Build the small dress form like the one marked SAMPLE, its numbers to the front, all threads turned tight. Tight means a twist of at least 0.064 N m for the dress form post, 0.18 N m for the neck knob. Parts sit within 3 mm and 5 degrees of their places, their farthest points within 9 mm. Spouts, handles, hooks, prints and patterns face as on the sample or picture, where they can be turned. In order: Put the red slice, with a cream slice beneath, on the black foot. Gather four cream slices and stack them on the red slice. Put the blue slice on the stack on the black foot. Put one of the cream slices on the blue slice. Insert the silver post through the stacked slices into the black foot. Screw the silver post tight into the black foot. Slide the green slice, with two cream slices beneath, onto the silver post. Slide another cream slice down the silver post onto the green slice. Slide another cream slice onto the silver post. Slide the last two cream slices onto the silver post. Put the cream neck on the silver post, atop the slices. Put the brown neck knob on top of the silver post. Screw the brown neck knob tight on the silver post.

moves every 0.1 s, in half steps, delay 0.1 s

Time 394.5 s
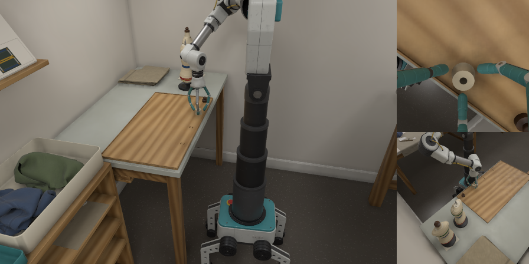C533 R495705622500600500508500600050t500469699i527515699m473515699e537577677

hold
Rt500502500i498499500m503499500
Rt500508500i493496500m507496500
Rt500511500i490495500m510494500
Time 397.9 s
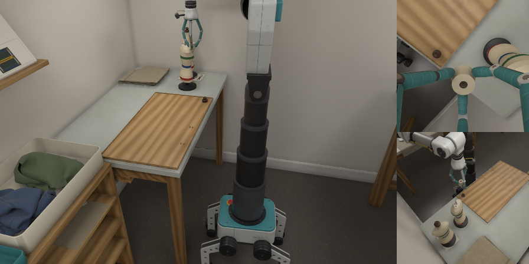C533 R487628684500600500508500600029t500480699i519511699m482510699e576556681

R485478635
R488496625
R491504603
R494504567
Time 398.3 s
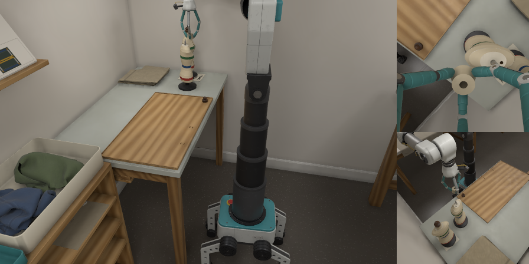C533 R485625706500600499508501600029t500480699i519511699m482510699e570556682

hold
hold
hold
hold
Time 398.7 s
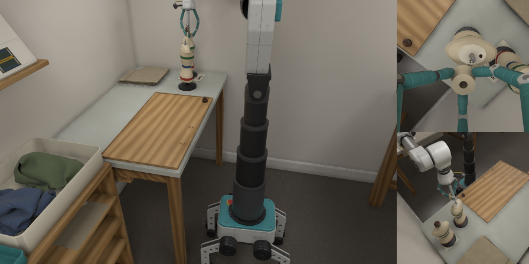C533 R484626713500600500508500600029t500480699i519511699m482510699e568556682

R478498501
R456500505
R454508505
R466518502
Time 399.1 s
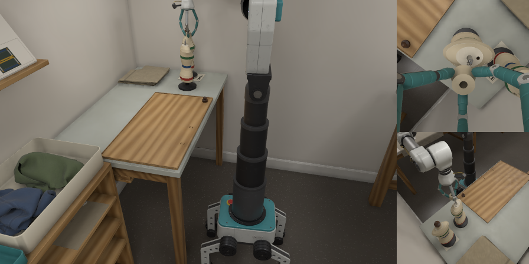C533 R480626713500600500508500600029t500480699i519511699m482510699e563557682

R486522499
R498522498
R502522496
R502522496
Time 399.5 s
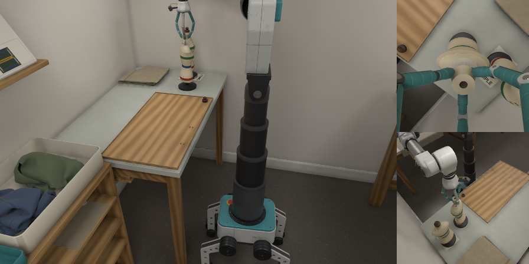C533 R477630714500600500508500600029t500480699i519511699m482510699e561557682

R502524496
R502526496
R504526498i487494496m513494496
R502524498
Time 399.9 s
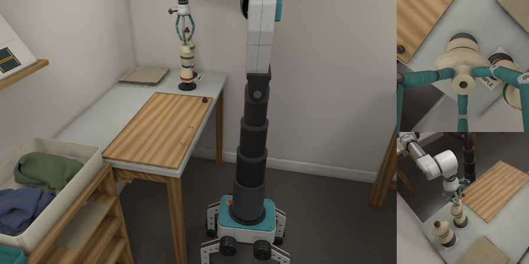C533 R477634714500600500508500600029t500480699i519511699m482510699e561558682

R502522496
R502518496
R502512496
hold
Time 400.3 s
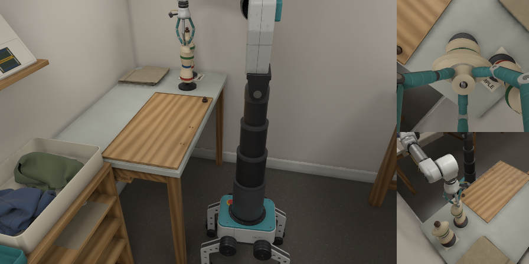C533 R477638714500600500508500600029t500480699i518511699m482511699e561558682

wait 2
R502500498t500504499i493497498m507496498
R502498498t500501500i500500501m500500501
Rt500499500i501500500m499501500
Rt500498500i501501500m499501500
Rt500498500i501501500m499501500
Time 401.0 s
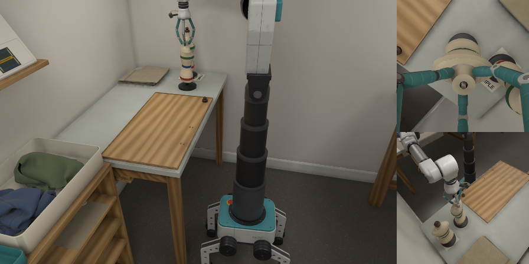C533 R477638714500600500508500600032t500479699i520512699m480512700e561558682

Rt500498500i502502500m498501500
Rt500494500i505503500m494503500
Ri507504500m495503500
Ri504502500m497502500
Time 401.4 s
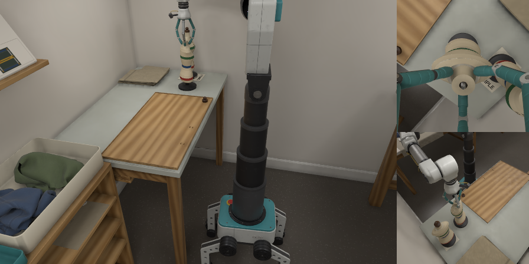C533 R477639714500600500508500600042t500474699i524514699m476514700e561558682

Rt500498501i501500500
R502496496i499499500
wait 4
R502496496
hold
hold
R502474496
R502450496
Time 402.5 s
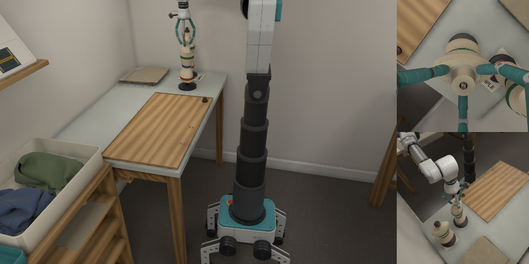C533 R477639714500600500508500600046t500470700i526515699m475515700e561558682

R502430496
R505426492500498500500
R516434469500490500500
R530446442500480500500
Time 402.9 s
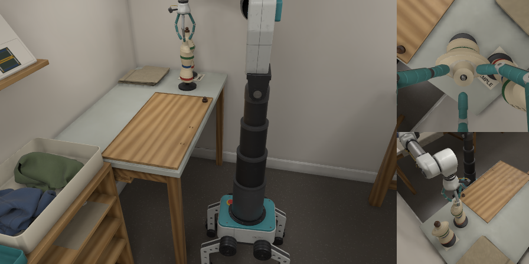C533 R477628713500600500508500600046t500470700i526515699m475515700e562557682

R546464409500470500500
R557482386500462500500
R562502376500458498500
R562522376498456498500
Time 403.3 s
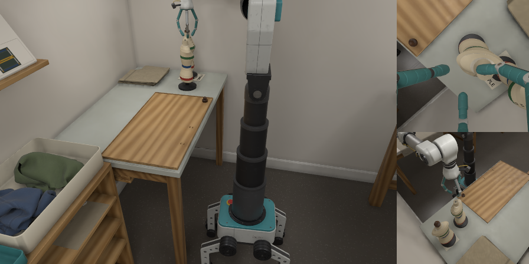C533 R484623699499600501491499600046t500470700i526515699m475515700e574555681

R557550386498460498500e561496490
R549578399498464500500e549502491
R541604417498472500500
R534618432498476500500
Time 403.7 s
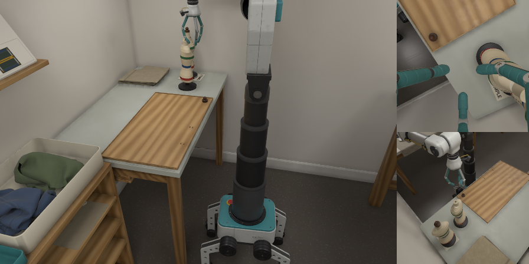C533 R492632682500600501469499595046t500470700i526515699m475515700e582555680

R528628442498480500500
R526630446498482500500
R526630446498482500500
R527630448500482500500
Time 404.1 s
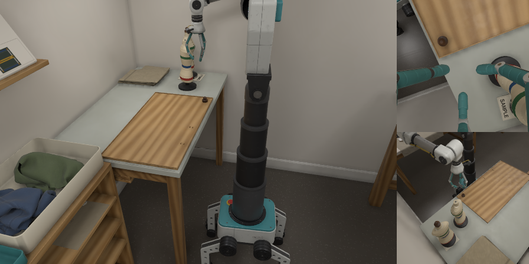C533 R497653672500600500458500591046t500470700i526515699m475515700e581555680

R527630448500482500500
R527630448500484500500
R527630448500482502500
R525628450500484502500
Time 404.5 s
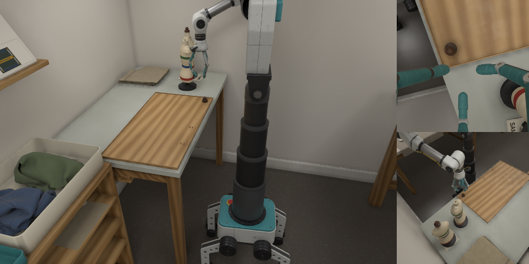C533 R501675664501600500449500586046t500470700i526515699m475515700e575558681

R521614459500486502500
R516594469500490500500
R511560479
hold
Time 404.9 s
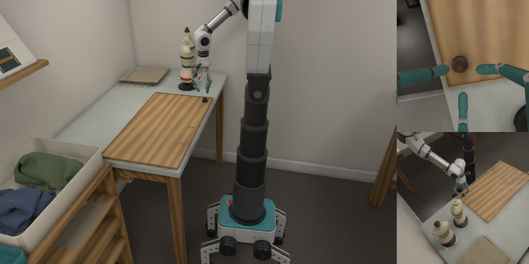C533 R504694658500600500443500582046t500470700i526515699m475515700e567563682

hold
hold
hold
R502512498
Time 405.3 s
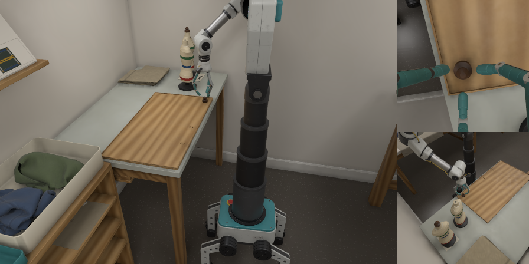C533 R504696658500600500442500582046t500470700i526515699m475515700e566564682

R502528498
R502538498
R502538498
R502536498
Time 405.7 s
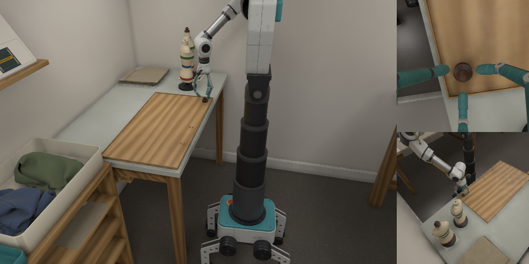C533 R504701658500600500442500582046t500470700i526515699m475515700e563566682

R502532498
R502522498
hold
R502502498
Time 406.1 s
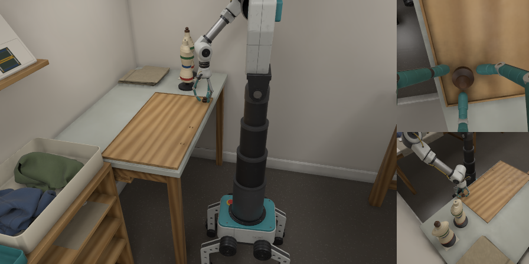C533 R504706658500600500442500582046t500470700i526515699m475515700e561568682

Rt500504500i498499500m502498500
Rt500509500i493496500m507496500
Rt500513500i490494500m510494500
Rt500513500i490494500m511494500
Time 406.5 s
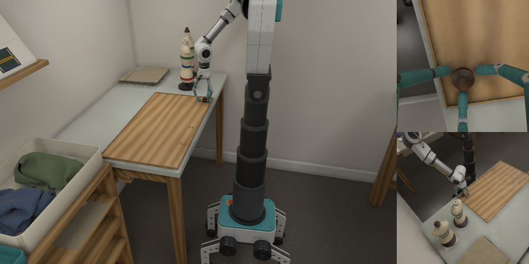C533 R504706658500600500442500582035t500477700i521512699m479512700e561568682

Rt500501500i499500500m501499500
Rt500506497i492495496m509494496
Rt500512495i483490493m516490493
Rt500517493i478487491m522487491
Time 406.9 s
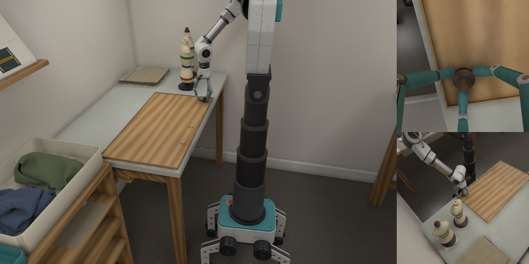C533 R504706658500600500442500582029t500480700i519511699m481511700e561568682

Rt500517494i479488492m521488492
Rt500516495m521488492
hold
Rt500515495
hold
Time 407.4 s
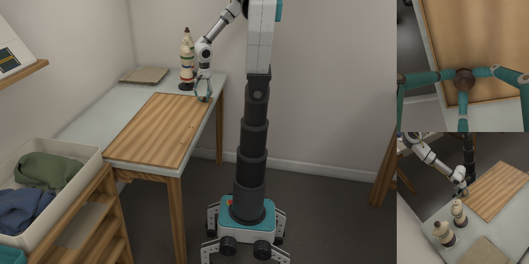C533 R504706658500600500442500582028t500482698i518511699m482511699e561568682

hold
R502482496
R500462498
R498430504
R497402510
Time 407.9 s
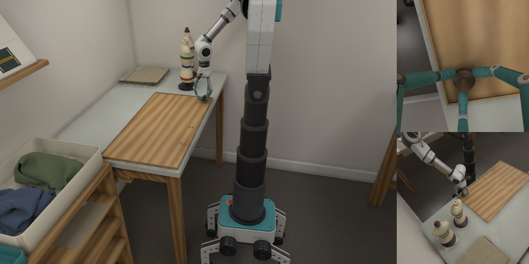C533 R504701658500600500442500582028t500482698i518511699m482511699e563566682

R494382524498498500500
R487370539
R483364549
R482362555500498500500
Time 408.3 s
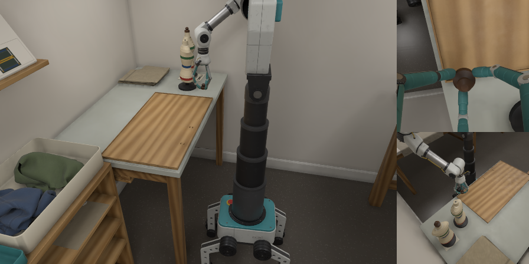C533 R502682664500600500442500581028t500482698i518511699m482511699e574558681

R482362555t500514496i479488492m522488492
R482362555500496500500
R482364557
R482364557
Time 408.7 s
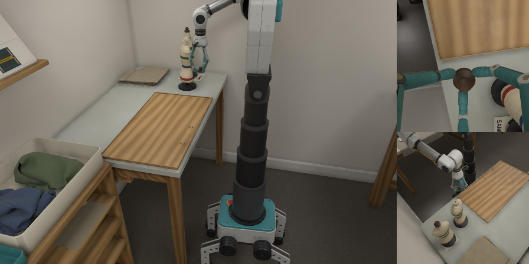C533 R499662672500600500441500581028t500482699i518511699m482511699e580554680

R480364557
R480362555502498500500e512514499
R480364557e500522502
R480368561
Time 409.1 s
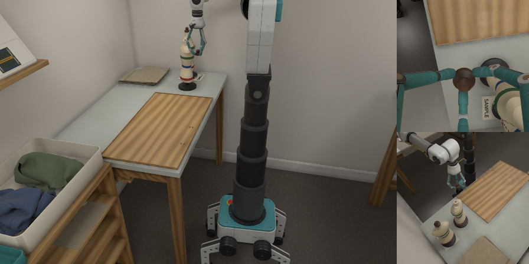C533 R495638684499600500440500580028t500482699i518511699m482511699e584554679

R473384578500496498500
R468408594500496498500
R460442615500496498500
R456472623502496500500
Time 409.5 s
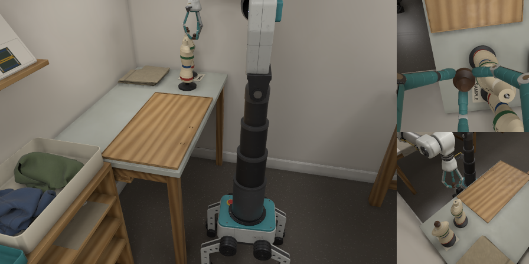C533 R490622698500600499438501579028t500482699i518511699m482511699e577555681

R460494615502496500500
R468502596502496500500
R480504561i478489492m522488491
R492500531
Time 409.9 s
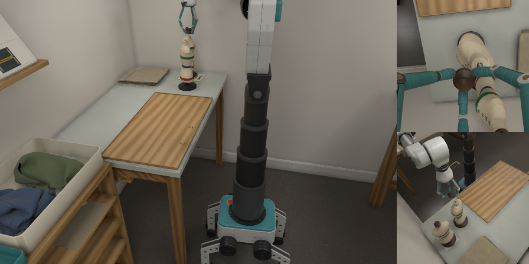C533 R484622716501600499437501577028t500482699i518511699m482511699e567556682

hold
hold
hold
hold
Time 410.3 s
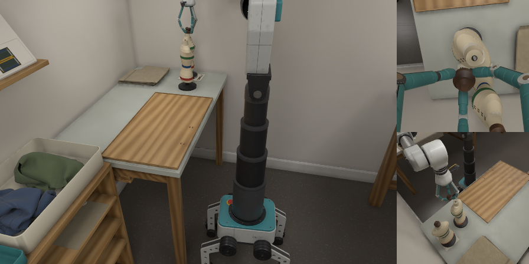C533 R483622717500600500436500577028t500482699i518511699m482511699e566556682

R481510487
R465522480
R460530477
R467532480
